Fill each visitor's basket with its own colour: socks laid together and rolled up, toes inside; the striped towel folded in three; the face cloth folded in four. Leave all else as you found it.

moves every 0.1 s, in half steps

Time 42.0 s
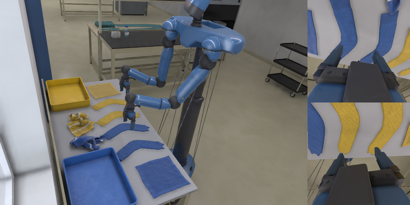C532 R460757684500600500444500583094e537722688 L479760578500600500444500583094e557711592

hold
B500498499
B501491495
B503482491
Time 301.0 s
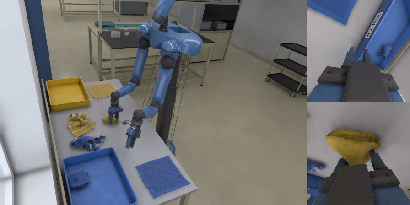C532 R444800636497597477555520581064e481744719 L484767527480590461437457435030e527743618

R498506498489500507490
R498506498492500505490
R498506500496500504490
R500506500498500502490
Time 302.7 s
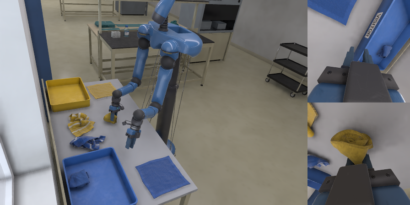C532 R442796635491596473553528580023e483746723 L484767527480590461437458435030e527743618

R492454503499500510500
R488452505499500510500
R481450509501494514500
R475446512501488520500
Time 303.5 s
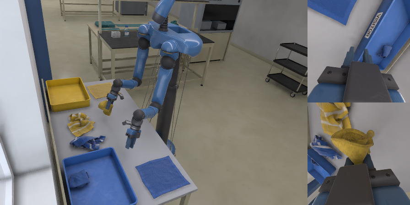C532 R429771644469589467528542586028e485747728 L484767527480590461437458435030e527743618

R443446540500478526500
R447454538504478524500
R449462538510478523500
R451466537514478523500
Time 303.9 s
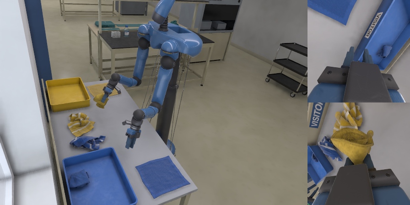C532 R419763652461585465508542590028e484748731 L484767527480590461437458435030e527743618

R451466537518476523500
R451468539520476522500
R449470538518476521500
R449472538518476521500
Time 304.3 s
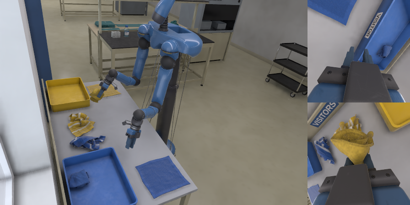C532 R406755661452582468482527595028e481747731 L484767527480590461437458435030e527743618

R449474536518476521500
R449476536518476521500
R449478536520476522500
R449482536520476522500
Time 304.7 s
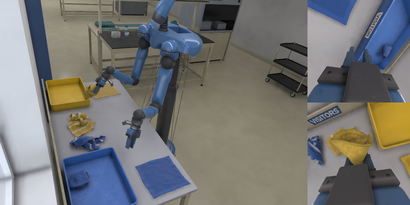C532 R395750669445578470462508592028e478747731 L484767527480590461437458435030e527743618

R449486534518476521500
R450490532518476521500
R452494533521476518500
R452496533523476516500
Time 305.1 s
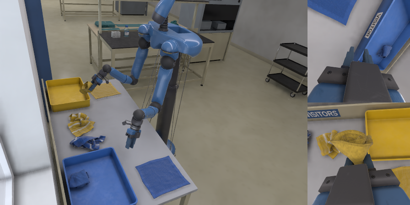C532 R384748676440574471446488583028e476746732 L484767527480590461437458435030e527743618

R450496532525476516500
R450498532525476514500
R450498532523474514500
R450498532523474514500
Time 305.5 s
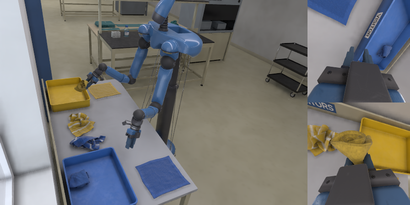C532 R372748683437573472433468567028e471745733 L484767527480590461437458435030e527743618

R450496530525476514500
R450496530525476514500
R450498528523476514500
R450498526523476514500
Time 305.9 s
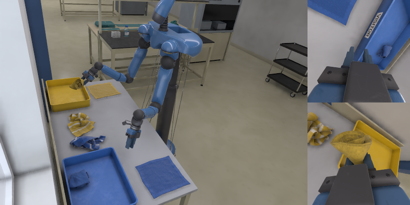C532 R361748690435571473427450547028e465743733 L484767527480590461437458435030e527743618

R452498527525476514500
R452496527525474516500
R454498523523474514500
R454498521523476514500
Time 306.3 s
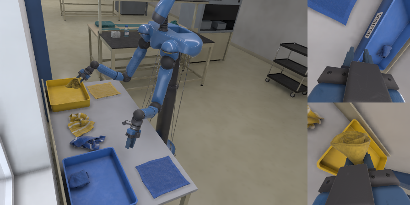C532 R352747694433569473426437525028e459741734 L484767527480590461437458435030e527743618

R457500519523474514500
R457502515521472514500
R457504515521472514500
R459508513521472514500
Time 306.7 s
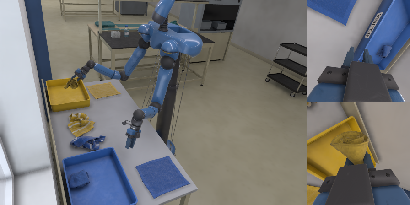C532 R341748698431567470432427495028e453739735 L484767527480590461437458435030e527743618

R461510511519472513500
R463510509519474513500
R469510508515480511500
R480506505511486509500
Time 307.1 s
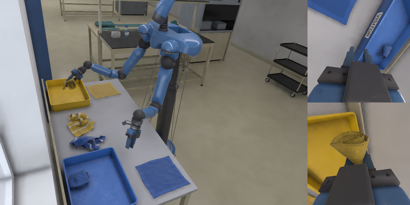C532 R333751700431565467441424474028e448736736 L484767527480590461437458435030e527743618

R492502503506492504500
hold
hold
hold
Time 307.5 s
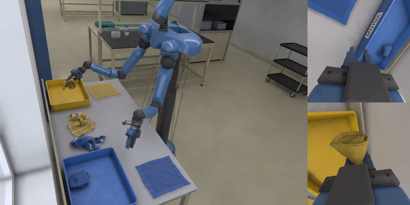C532 R332751700431564466442423472028e448736736 L484767527480590461437458435030e527743618

hold
hold
R500500500
hold
hold
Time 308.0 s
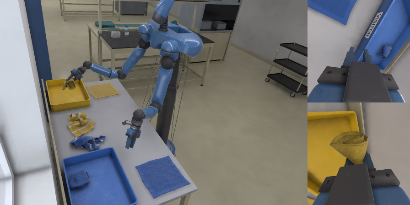C532 R332751700431564466442423472028e448736736 L484767527480590461437458435030e527743618

hold
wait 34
R500502500 L500502500
R500512500e500514500 L500514500e500514500
R500530500e500532500 L500530500e500532500
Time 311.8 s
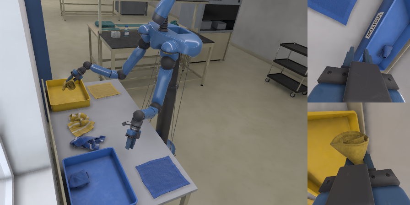C532 R332753700431564466442423472028e448737736 L484770527480590461437458435030e527744618

R500544500e502542500 L500544500e500542500
R500550500e502544500 L500550500e502542502
R500548500e502542500 L500548500e502542502
R502540500e500542500 L502542500e500542502
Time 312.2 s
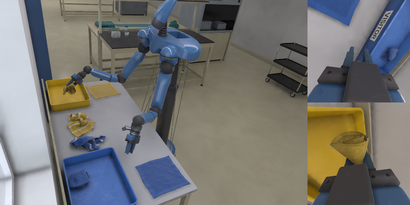C532 R332764700431564466442423472028e448746736 L484780527480590461437458435030e528753618

R502530500e498540500 L502530500e498540498
R500516500e496528500 L500514500e498528496
L500502500
hold
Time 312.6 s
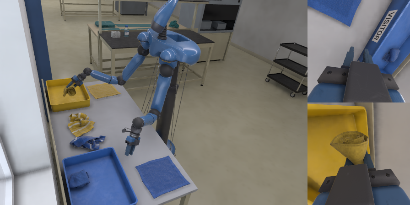C532 R332767700431564466442423472028e448752736 L484783527480590461437458435030e527759618

hold
hold
hold
R502508502502500496497
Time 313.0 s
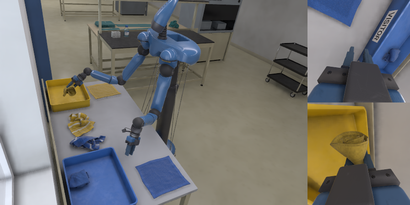C532 R332767700431564466442424472028e448752736 L484783527480590461437458435030e527759618

R502516502507500490508
R502526502509500483500
R502534502512500479500
R502538502512500479500
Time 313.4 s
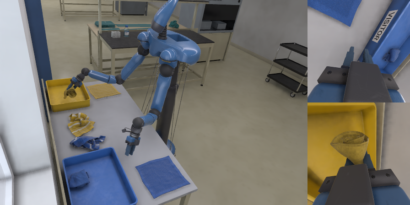C532 R333774701440575471433434467027e444749735 L484783527480590461437458435030e527759618

R500540502510500479500
R496540498507500482500
R494538496507500486500
R490536495507500486500
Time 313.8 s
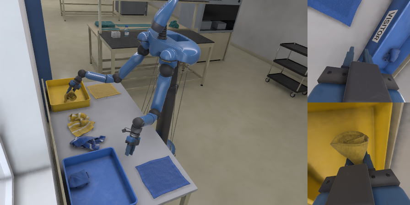C532 R332783700451584476425445463027e438745733 L484783527480590461437458435030e527759618

R486532493507500488500
R483526491
R481520491500500502500
R477514490498500506500
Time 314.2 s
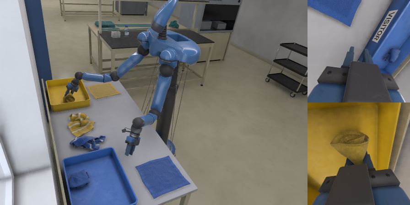C532 R327788698453585478424448462027e433740731 L484784527480590461437458435030e527759618

R473510488496500506500
R471510486496500506500
R471512486495500508500
R471510486495500512500
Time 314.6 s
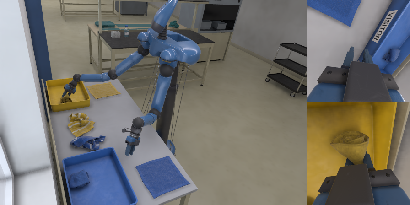C532 R321791695448582475427443464027e429735729 L484783527480590461437458435030e527759618

R471508486493500516500
R471508486493500518500
R469506486491500519500
R471504486491500519500
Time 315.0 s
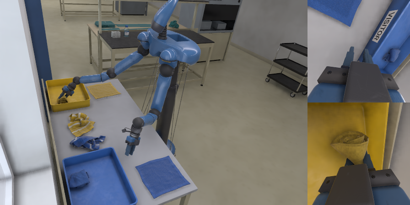C532 R314793692438573470435431468027e426732729 L484783527480590461437458435030e527759618

R475502488491500519500
R481500491491500517500
R488500495493500514500
hold
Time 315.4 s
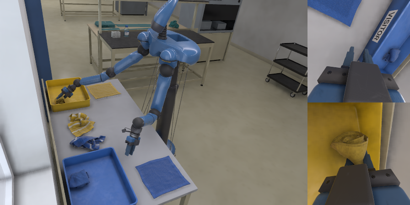C532 R310793690431564466443423472027e425730728 L484784527480590461437458435030e527759618

hold
R500498500500500502500
hold
hold
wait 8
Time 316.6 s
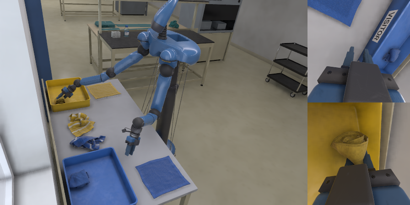C532 R310793690430563466444422472027e425730728 L484784527480590461437458435030e527759618

R502504500500500498500
R502506502500500498510
R504506502502500498503
R506504502502500496514
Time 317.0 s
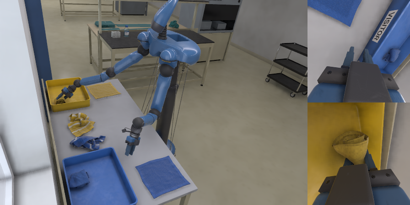C532 R311794690431564467443423471036e425730728 L484784527480590461437458435030e527759618

R506500502
R506496502500500498521
R506496502502500496500
R504492502502500496523
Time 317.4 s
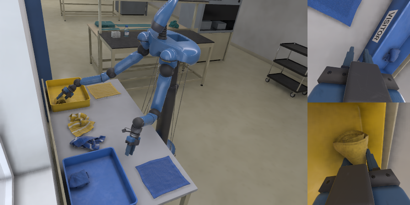C532 R312794691433566467441425470050e426731729 L484783527480590461437458435030e527759618

R508492505
R512494507500500498500
R517492509502500496500
R521488510502500496503
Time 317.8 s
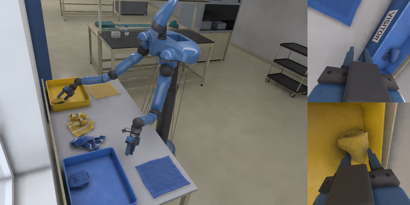C532 R314792692434568468439427470053e429735730 L484784527480590461437458435030e527759618

R525490512
R527488514500500498500
R527486514502500496500
R527482512502500494500
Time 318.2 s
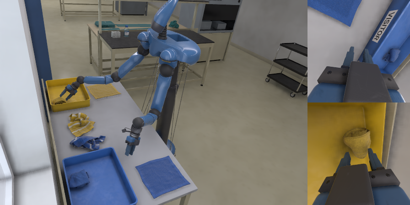C532 R321789695436570469437429469056e435742732 L484783527480590461437458435030e527759618

R529476514503500492500
R531474514505500492500
R531468514504500494500
R533466510502500494497
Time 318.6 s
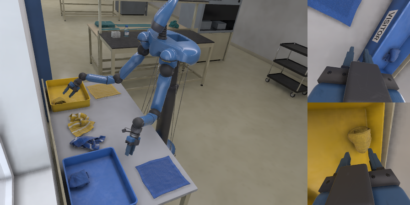C532 R328783698439574471434433467056e440746733 L484784527480590461437458435030e527759618

R535462509502500494497
R538456505502500494500
R540452503502500494500
R540450501502500494497
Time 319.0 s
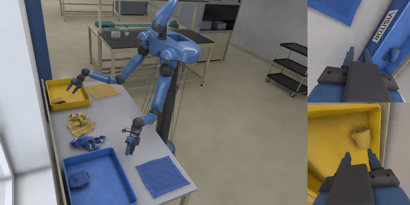C532 R336773699443577473431436466050e444749734 L484784527480590461437458435030e527759618

R534456498502500494500
R524468498
R512484499
hold
